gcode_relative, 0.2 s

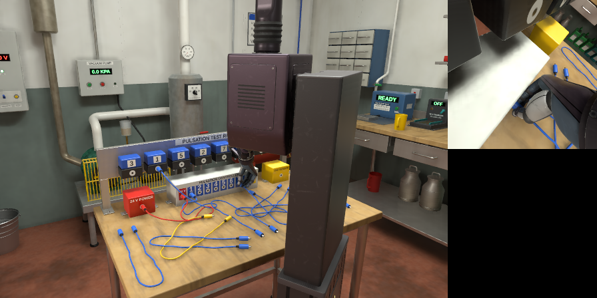R 331 -442 866, 29 28 -92, -33 -87 -37, 7, tips 13 27 105, 18 47 106, 7 46 106, -11 41 102, -23 40 92. Base. Camera -272 727 1414, 49 -82 -28, -86 -51 0

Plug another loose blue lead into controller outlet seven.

G91 G1 X0.0 Y-1.2 Z-0.9 A0.0 B0.0 C0.0 S0.0
